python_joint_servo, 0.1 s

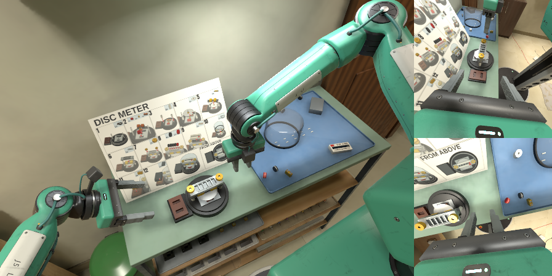R joints 111 20 -112 115 -77 69 99, 456 -21 111, 0 -1 -100, -17 -99 1, 32. L joints 94 78 -101 112 -38 62 -78, 476 281 158, -6 -82 -57, -100 8 0, 88. Torso joints 600. Base. Camera 109 242 763, 59 -26 -76, -48 -87 -7
right.servo_j([1.942, 0.344, -1.961, 2.015, -1.350, 1.203, 1.729])
right.gripper.move(0.032)
left.servo_j([1.641, 1.370, -1.759, 1.960, -0.661, 1.084, -1.370])
left.gripper.move(0.088)
torso.move(0.600)
base.move(0.000, 0.000, 0.000)

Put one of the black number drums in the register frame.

right.servo_j([1.928, 0.375, -1.962, 2.038, -1.374, 1.210, 1.572])
